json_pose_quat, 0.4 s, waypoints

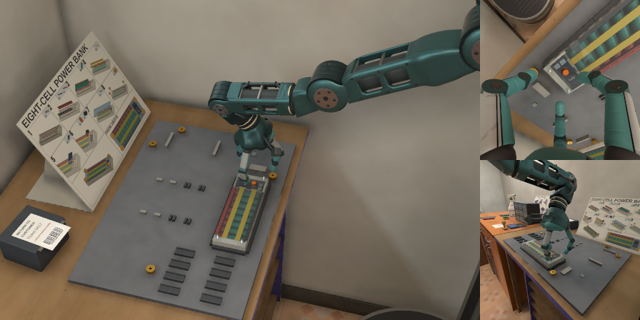R 550 -37 77, 0 1 -100, 92 40 0, 71, tips 0 -50 152, 36 21 153, -34 20 152. Base. Camera 193 1149 1267, 23 -69 -68, -95 -31 0
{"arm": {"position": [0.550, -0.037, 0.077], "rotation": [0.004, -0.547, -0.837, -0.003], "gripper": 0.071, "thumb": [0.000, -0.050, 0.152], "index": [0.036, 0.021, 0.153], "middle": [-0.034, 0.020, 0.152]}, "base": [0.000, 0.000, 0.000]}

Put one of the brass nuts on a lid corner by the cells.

{"arm": {"position": [0.530, -0.067, 0.077], "rotation": [0.001, -0.273, -0.962, -0.001], "gripper": 0.039, "thumb": [0.000, -0.032, 0.152], "index": [0.022, 0.013, 0.153], "middle": [-0.022, 0.013, 0.152]}}
